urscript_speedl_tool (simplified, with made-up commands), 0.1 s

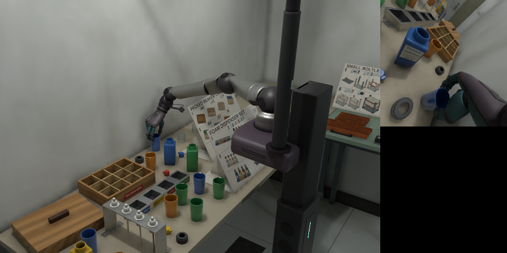R -186 946 1863, -14 99 10, -58 0 -81, 45, tips 16 14 124, 24 75 126, 7 74 126, -10 41 59, -21 40 54. Base. Camera 1026, 0 43 90, 100 0 0

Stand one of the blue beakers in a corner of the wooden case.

speedl(in_tool([-0.008, -0.001, -0.049, 0.00, 0.00, 0.00]), a=5)
rq_move(174)
set_thumb([0.000, 0.000, 0.000])
set_index([0.000, 0.000, 0.000])
set_middle([0.000, 0.000, 0.000])
set_ring([0.001, 0.001, -0.017])
set_little([-0.004, 0.008, -0.012])
set_base([0.000, 0.000, 0.00])
